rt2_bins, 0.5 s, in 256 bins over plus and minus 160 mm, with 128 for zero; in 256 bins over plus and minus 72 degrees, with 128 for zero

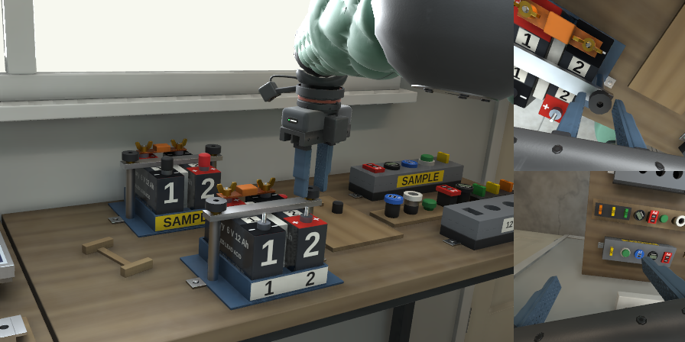R 660 -301 344, 0 0 -100, 0 100 0, 110. L 705 321 129, 0 0 -100, -9 -100 0, 37. Base. Camera 250 1044 400, 59 -76 -29, -78 -63 6

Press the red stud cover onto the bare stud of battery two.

0 128 128 128 128 128 128 0 158 99 142 128 128 150 170 128 128 128
